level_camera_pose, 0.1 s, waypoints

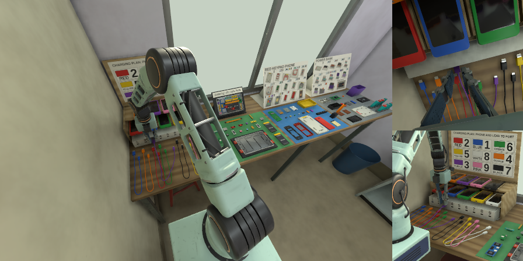R -256 648 527, -3 100 8, 95 0 33, 22. Base. Camera 709, 0 74 68, 100 0 0
R436662382497600508595500533022 B500500500

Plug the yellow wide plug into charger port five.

R438656382498600508595500533021
